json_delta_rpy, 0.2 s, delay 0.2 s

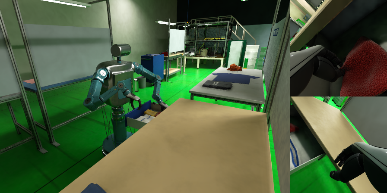R 474 -219 909, 3 1 -100, 93 37 3, 25, tips 15 27 124, 21 67 125, 4 67 125. L 487 236 673, 0 0 -100, -94 -35 0, 1, tips 18 -42 122, 24 -59 125, 3 -57 125. Base. Camera 1255 -1108 1435, -57 75 -34, 80 60 -3

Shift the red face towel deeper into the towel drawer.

{"left": {"position": {"x": 0.1, "y": -1.1, "z": 7.8}, "rotation": {"roll": 0.2, "pitch": -1.0, "yaw": -0.4}, "grip": 0.00}}
